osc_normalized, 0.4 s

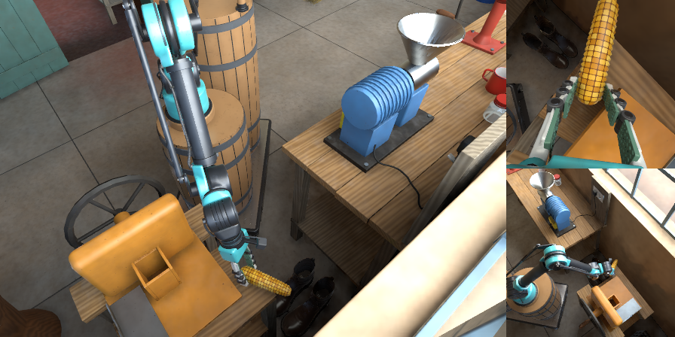R 822 270 681, 19 22 -96, 95 -30 12, 44. Camera 1171 380 1621, -62 -12 -78, -12 99 -6

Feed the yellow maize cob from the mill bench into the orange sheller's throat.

[0.009, -0.017, 0.357, -0.059, 0.020, 0.015, 0.40]
